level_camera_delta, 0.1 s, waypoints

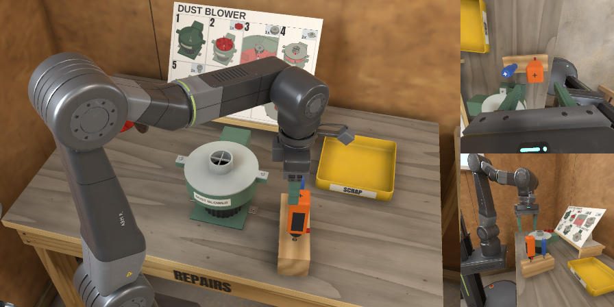R 107 732 648, 0 100 0, -8 0 -100, 68. Base. Camera 997, -2 70 71, 100 3 0

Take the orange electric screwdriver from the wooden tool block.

R498502504500503500500 B500500500
